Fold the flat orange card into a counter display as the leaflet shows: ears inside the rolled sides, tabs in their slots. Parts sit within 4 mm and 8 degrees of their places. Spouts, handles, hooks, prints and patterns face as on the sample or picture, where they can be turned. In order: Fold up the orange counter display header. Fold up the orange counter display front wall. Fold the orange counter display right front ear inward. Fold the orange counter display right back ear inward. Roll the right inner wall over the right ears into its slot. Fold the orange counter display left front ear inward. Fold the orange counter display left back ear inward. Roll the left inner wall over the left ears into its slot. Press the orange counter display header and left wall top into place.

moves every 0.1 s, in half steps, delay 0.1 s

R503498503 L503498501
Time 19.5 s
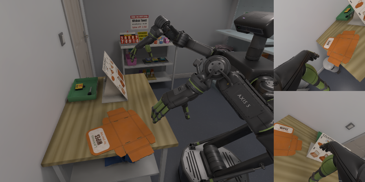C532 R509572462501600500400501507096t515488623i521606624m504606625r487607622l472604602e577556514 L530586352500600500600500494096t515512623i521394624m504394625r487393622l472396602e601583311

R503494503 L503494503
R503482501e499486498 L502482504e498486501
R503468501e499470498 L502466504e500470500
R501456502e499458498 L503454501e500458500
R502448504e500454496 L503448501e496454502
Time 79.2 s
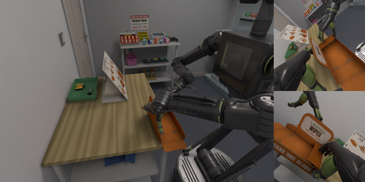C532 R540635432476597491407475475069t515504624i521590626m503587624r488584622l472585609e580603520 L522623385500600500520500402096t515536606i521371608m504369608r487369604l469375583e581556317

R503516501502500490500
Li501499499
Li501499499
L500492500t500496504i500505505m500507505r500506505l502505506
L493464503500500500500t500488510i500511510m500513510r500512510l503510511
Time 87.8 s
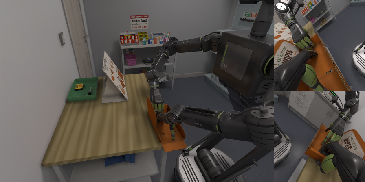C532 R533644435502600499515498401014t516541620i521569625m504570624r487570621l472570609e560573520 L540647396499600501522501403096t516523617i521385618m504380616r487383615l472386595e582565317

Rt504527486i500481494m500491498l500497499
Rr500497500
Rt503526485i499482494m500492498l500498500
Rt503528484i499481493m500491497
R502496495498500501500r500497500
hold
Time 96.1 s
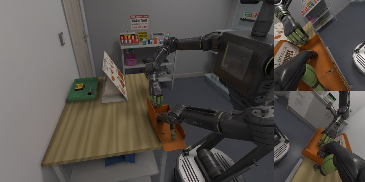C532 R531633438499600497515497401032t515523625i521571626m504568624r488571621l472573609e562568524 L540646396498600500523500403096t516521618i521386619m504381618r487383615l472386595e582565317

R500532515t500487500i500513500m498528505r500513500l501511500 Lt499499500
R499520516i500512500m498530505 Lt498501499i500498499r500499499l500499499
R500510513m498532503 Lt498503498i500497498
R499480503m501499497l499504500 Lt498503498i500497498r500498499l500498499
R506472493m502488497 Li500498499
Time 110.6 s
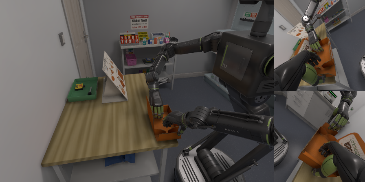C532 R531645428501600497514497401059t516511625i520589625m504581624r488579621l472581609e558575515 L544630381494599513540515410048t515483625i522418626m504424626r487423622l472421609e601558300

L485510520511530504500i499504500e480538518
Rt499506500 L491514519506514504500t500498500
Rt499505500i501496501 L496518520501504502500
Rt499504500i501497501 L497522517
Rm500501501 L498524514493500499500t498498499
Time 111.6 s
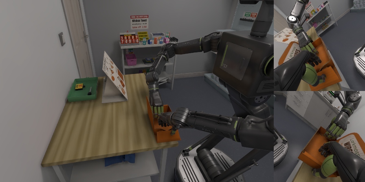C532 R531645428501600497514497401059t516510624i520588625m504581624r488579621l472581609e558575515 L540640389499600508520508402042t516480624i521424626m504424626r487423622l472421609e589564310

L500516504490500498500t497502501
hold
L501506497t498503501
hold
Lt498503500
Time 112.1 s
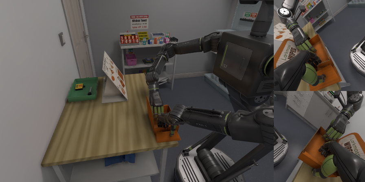C532 R531645428501600497514497401059t516510624i520589624m504581624r488579621l472581609e558575515 L540642389500600500520500402042t515481624i521424626m504424626r487423622l472421609e585562313

hold
L499504498502502499500t500496500i500506500m500506500r500505500l500504500
L495504498502504499500
L491506500503506501500i500506500m500506500r500505500l500504500e494506507
L487506501503508501500t498495500i500506500m500506500r500505500l500504500
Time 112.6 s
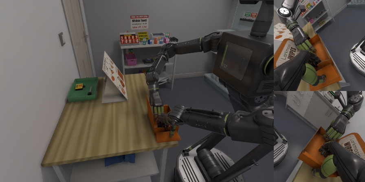C532 R531645428501600497514497401059t516510624i520589624m504581624r488579621l472581609e558575515 L539643389501600500519500402039t517481625i521428626m504428626r487427622l472424609e585563313

L488508499501508502500i500506500m500506500r500505500l500504500
Li500506500m500506500r500505500l500505500
Lt497493499i500507499m500501499r500505500l500505500
L498508496i500501499r500505500l500505500
L500508496504500500500t498493499r500505500l500506500
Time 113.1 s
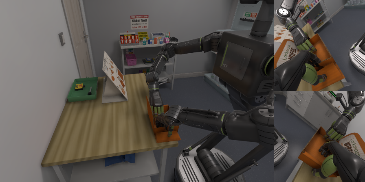C532 R531645428500600497514497401059t516510624i520589624m504581624r488579621l472581609e558575515 L537643389500600499515500401032t517481625i521435626m505434626r487434622l472431609e583563315

Lt498493500r500505500l500506500
L502508495r500500499l500506500
Lt498493500i500501500r500500499l501506500
Lt498492500i500501500l501506500
L502508495504500500500t498492499m500501500r500501500l501501500
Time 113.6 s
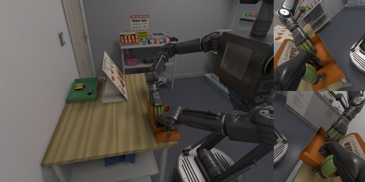C532 R531645428501600497514497401059t516510624i520589624m504581624r488579621l472581609e558575515 L537643389500600500515500401030t517478625i521433626m504432625r487436622l472439610e584563314

Lt498491499
Lt498489499r500501500
Lt498490499
Lt498490499
Lt498488498
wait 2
L503510497505500502500
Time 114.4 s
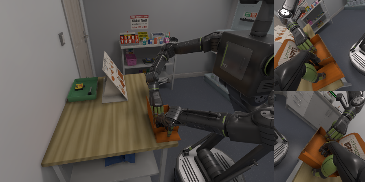C532 R531645428500600497514497401060t516510624i520589624m504581624r488579621l472581609e558575515 L537642388500600501515501401030t517476626i522431626m504431626r487434622l472438610e584564314

hold
hold
L501510497
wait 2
L501510497504498500500
L501510497507498501500
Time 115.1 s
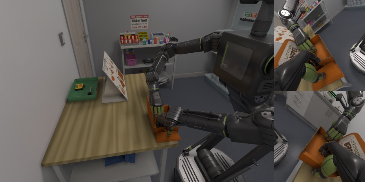C532 R531645428500600497514497401060t516510624i520589624m504581624r488579621l472581609e558575515 L537642388500600502514502401030t517475626i522431626m504431626r487434622l472437610e585564314

L503508497507500501500t498492498l500499499
L503508497510500502500t500476493i499512497m500507498r501504499
Lt502460484i499520494m500511496r501506498
L501508497510500502500t505450475i499526490m500515494r501508497l501503499
L501508497510500502500t505454476
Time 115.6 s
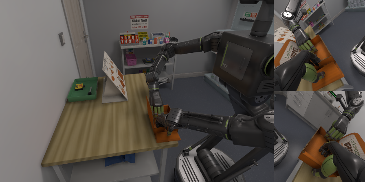C532 R531645428500600497514497401060t516510624i520589624m504581624r488579621l472581609e558575515 L537642388499600505514505401019t516465623i522432626m504431626r487434623l472436609e586565313

L502506495510498502500t504474484i498524490
Rt499503500 L502500490508498503500t503489494i497521492m500510496
Ri501496501 L503498488507498501500t504493497r500503500l500501500
Rt499504500 L501496488507498501500t504493496i498521492
Ri501495501 L501496488505498502500t505491495i498522491m501511496
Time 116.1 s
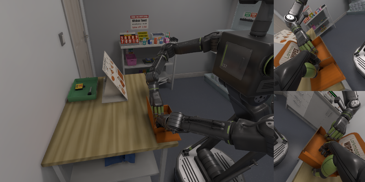C532 R531645428501600497514497401060t516511624i520590625m504582624r488579621l472581609e558575515 L537643389499599512514512402000t514437612i521438624m504438624r488440621l473439609e588569312

Rt500505500 L501498488505500502500r500504499l500501500
Rt500506500i501494501m500499501 L501498488504500500500i499522491
Lt507490494i501523491m501512495
Lr501505499l500501500
L499498489
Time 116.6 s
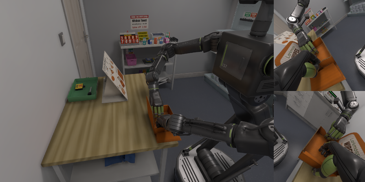C532 R531645428501600497514497401059t516512624i520590625m504582624r488579621l472581609e558575515 L538643389498599516514516402000t512437612i518439625m503438625r487441621l473440609e590571311

Lt508489493m502513494
L498502490494498501500i503524490r501506498l500501500
L498508490484498499500
L499514489479498497500
L497518488479498497500i504523491l500501500
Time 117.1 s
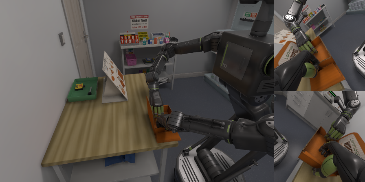C532 R531645428501600497514497401059t516512624i520590625m504582624r488579621l472581609e558575515 L538643389498600509514509401000t510437612i516439624m503437626r488441621l473441609e588569312

Rt500504500 L496518486485498496500
hold
Lr500504499l500501500
hold
hold
L499512489t507493496i501520492m501511495r500502499l500499500
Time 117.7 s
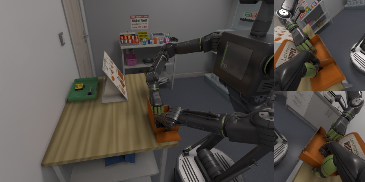C532 R532645428500600497514497401059t515512624i520590625m504582624r488579621l472581609e558575515 L537643390499600501514502401000t512437612i519440625m503438626r488443621l473443609e584565314

L499510494t504510505i501508497m501504497r500496500l500493501e494496505
L499506498t502531511i501495500m501495499r500491501l500489501
L499502503t501538511i500489501m501491500l500489500
L498496505t501536511m500492500r500490501l500491500
L499494507t501530507
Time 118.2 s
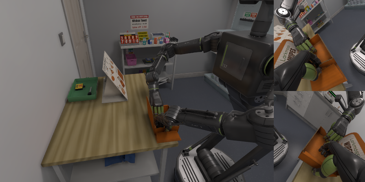C532 R531645428501600497514497401059t516512624i520589625m504582624r488579621l472581609e558575515 L537644391500600501515501401008t515456620i521434625m504432625r487435621l473432609e583564316

L502486504t501528505l500497500
L502472499t501528504
L503458497t500526502
L503452492t501523501
L503460474t501516500e514478483
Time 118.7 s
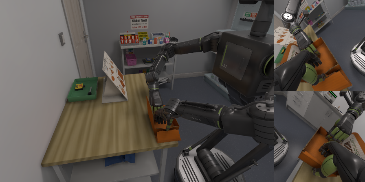C532 R531645428501600497514497401059t516512624i520590625m504582624r488579621l472581609e558575515 L536636393500600500515500401039t515483625i521430625m504429625r487429622l473427609e582561316

L504474461t500497500e520484477
L503496472t499487500
L502518490t499486500
L500526500t499490500
L501524502
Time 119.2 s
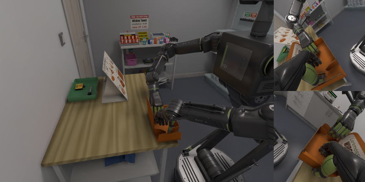C532 R531645428501600497514497401059t516511624i520589625m504581624r488579621l472581609e558575515 L537634387500600501515500401036t515480625i521430625m504429625r487429622l473427609e585558312

hold
L502502499
hold
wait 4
L503500501
hold
